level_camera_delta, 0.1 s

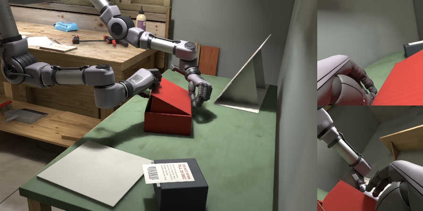R -3 386 1079, 53 56 64, 45 -82 35, 56, tips 16 9 125, 24 81 126, 5 80 126, -11 40 65, -27 37 60. L 162 455 1082, -13 82 -56, -55 41 73, 0, tips 17 -50 121, 22 -62 126, 5 -44 122, -12 -42 60, -27 -39 54. Base. Camera 515, 2 39 92, 100 -5 0

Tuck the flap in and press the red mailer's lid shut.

R499508500501500500494t499504500i500497500m500498500r500500502l500500500 L497503500500500500501t499506502i500502499m500495502r500501501l500500500 B500500500
